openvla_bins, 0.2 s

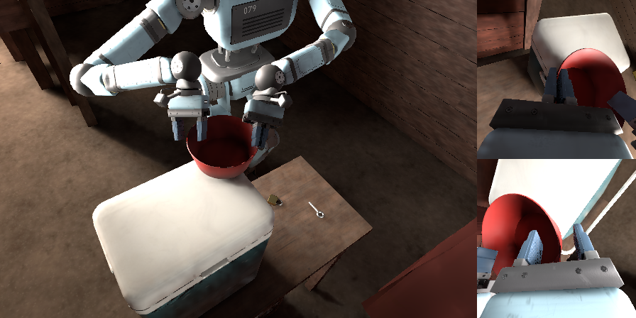R -127 -62 789, 3 98 20, -95 -3 30, 55. L 51 -41 775, -18 98 -9, -96 -20 -22, 5. Camera 1089, 4 -63 -78

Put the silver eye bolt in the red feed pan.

122 104 124 128 128 128 149 128 128 128 128 128 128 0
